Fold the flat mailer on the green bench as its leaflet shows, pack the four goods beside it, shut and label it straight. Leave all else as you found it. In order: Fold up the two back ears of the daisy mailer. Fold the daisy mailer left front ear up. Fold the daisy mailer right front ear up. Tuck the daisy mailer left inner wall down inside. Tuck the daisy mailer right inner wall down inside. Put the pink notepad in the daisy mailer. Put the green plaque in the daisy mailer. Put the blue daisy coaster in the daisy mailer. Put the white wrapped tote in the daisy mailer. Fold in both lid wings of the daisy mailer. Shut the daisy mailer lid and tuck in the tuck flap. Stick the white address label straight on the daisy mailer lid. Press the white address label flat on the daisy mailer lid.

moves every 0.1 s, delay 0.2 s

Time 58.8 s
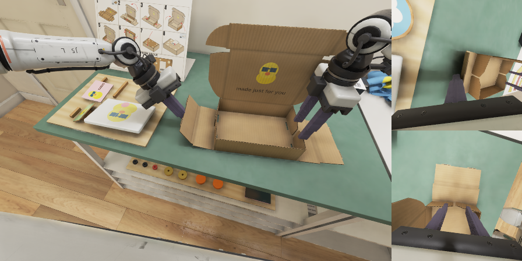C553 R578598328500600499483499401056e619528266 L495604343554584492583448519000e402526304 E509553

L514496492498499497540
L519497490498499496540
L529498491498500497536
L531498498499501500500
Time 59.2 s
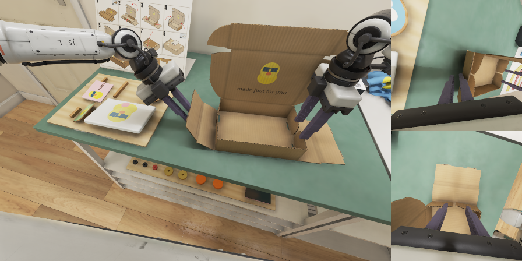C553 R579598329501600499483499401056e619528266 L499600341557582493581446521038e402525304 E509553

L530494506
L528495508501501502500
L523498505502502505500
L519501502505505511500
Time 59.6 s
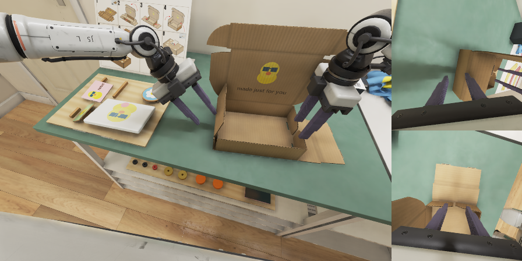C553 R579598329501600499483499401056e619528266 L511598340556583491582447520052e411524308 E509553

L520502499508509518500e550473508
L520503496509513523495
L515507496508515526500
L510513497506515526500
